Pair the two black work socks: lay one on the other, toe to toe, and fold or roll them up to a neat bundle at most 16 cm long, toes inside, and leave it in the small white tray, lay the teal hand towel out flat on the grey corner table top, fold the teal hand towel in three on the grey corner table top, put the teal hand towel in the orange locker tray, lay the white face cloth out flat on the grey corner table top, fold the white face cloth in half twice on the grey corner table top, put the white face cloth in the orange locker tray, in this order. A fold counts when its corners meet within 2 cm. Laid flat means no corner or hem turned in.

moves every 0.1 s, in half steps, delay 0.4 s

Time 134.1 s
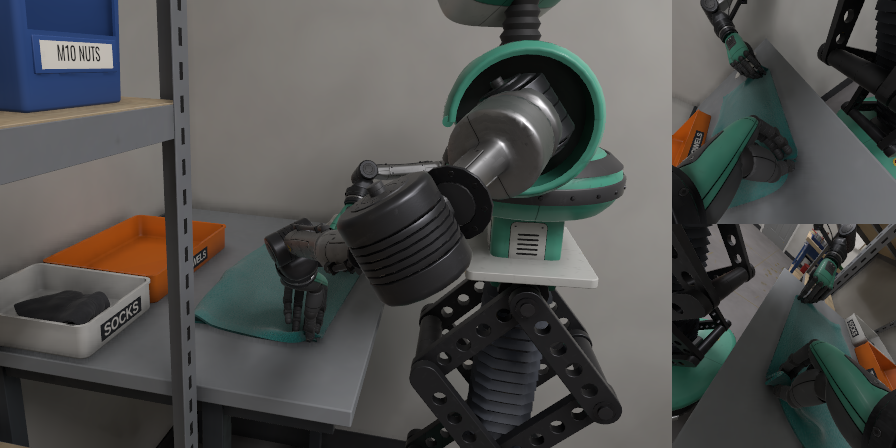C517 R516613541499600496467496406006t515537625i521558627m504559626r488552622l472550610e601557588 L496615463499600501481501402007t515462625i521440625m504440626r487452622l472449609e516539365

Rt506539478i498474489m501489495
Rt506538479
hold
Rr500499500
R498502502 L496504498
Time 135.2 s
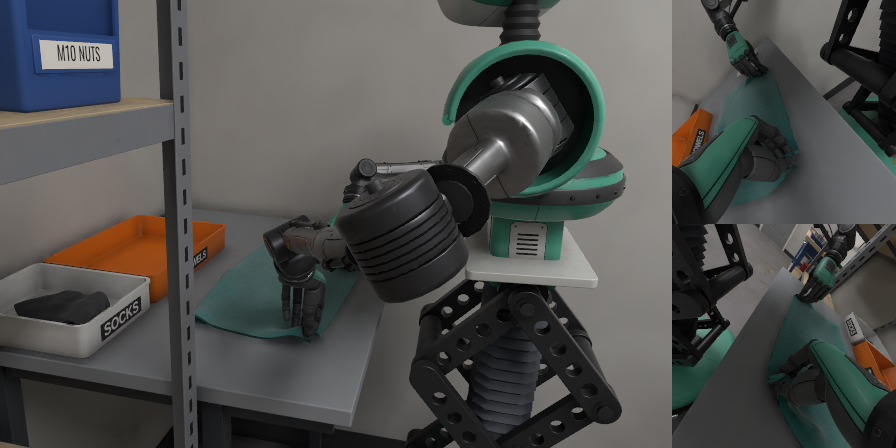C517 R514612541498600497466497406000t514541624i521556627m505557625r487550622l472551610e600558588 L495613463499600500483500401001t515456623i521440625m503441625r488445622l472444609e516538365

R446436510504514508500 L449434512504480508500
R435428515501518512500 L437426515505480512500
R429422519499520514500 L431422517507480512500
R427420521499520514500 L427420519507480512500t506467481
R427422521499520514500 L427420521505480512500
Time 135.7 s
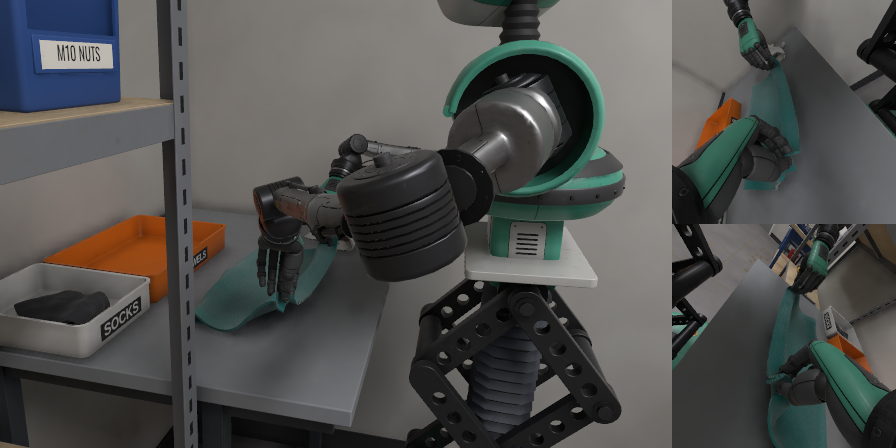C517 R500595543492600502455498411000t514541624i521556627m505557625r487549622l472551610e591558590 L482595466493600502501502400001t514456623i521440625m503441625r488445622l472444609e515532364

R427422519499522516500 L427420521505478514500
R425422519499522516500m500490495 L427422521507478514500
R425422521499520516500 L425422521507478514500e471486525
R425426523499520516500 L425426521507480514500e469482529
R427432523499518516500 L425430523507482514500
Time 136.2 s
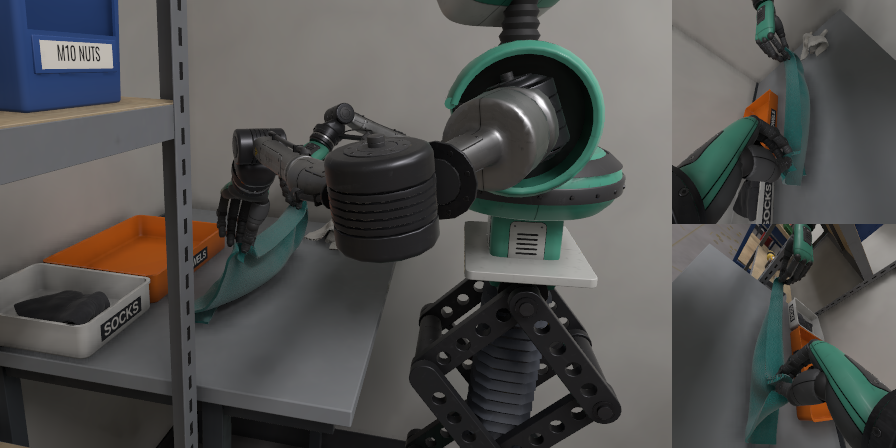C517 R483577548482598503442492419000t513542624i521555627m505557625r487549622l472551610e581558590 L465577470483598505516508402001t513456623i521440625m503440625r488445622l472444609e511530367

R427438523499516516500 L427436523509484514500
R427440525499516516500 L427440523509484514500
R427442525499516516500 L427440523509484514500
R431446523499516516500 L431446523509484512500
R455466514499510512500 L455464514506490508500
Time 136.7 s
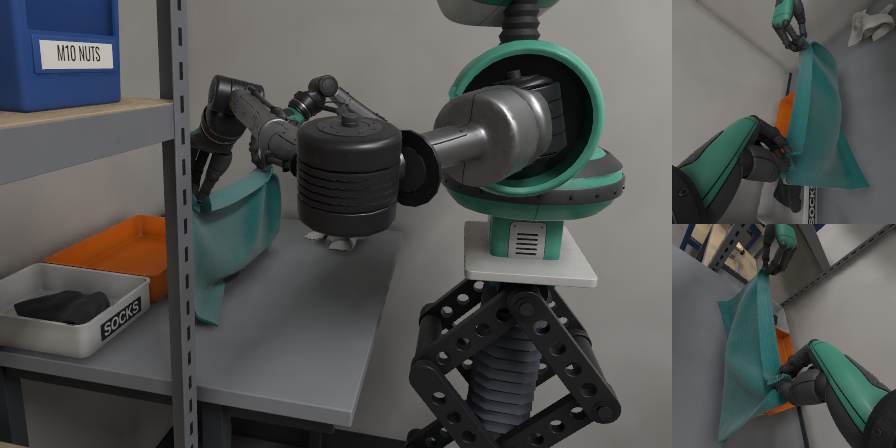C517 R464559554470595506430483430000t513542624i521555627m504558625r487549622l472551610e565556588 L446559476470595507531517407001t513456623i521441625m503440625r488445622l472444609e504527374

R484486507 L484486505
hold
hold
hold
hold
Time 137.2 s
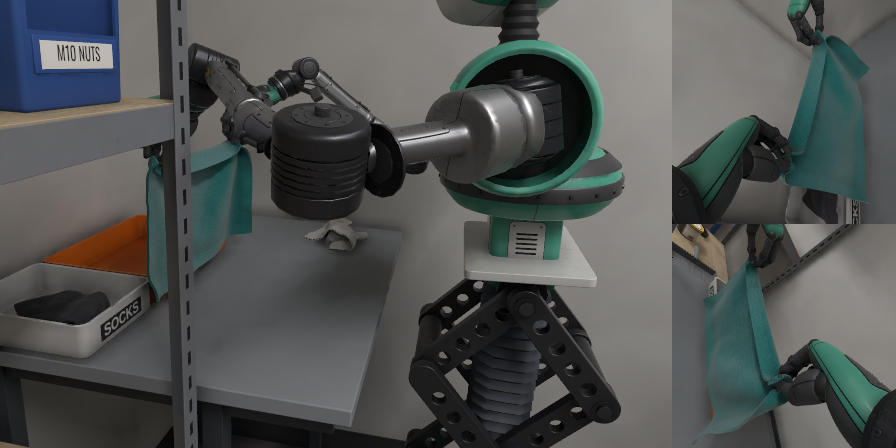C517 R448546559461592509426474439000t512542624i521555627m504558625r487549622l472551610e552553585 L430546482461592509540526412001t512456623i521441625m503440626r488445622l472444609e497525382

hold
hold
hold
R502498500
R502498500
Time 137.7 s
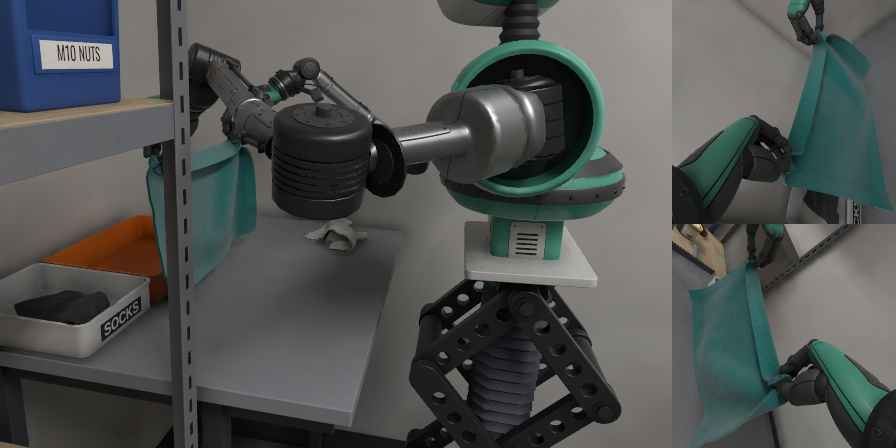C517 R448546559460591509426474439000t512542624i521555627m504558625r487549622l472551610e553553585 L430546482461592509540526412001t512456623i521441625m503440626r488445622l472444609e497525382

hold
hold
hold
hold
hold
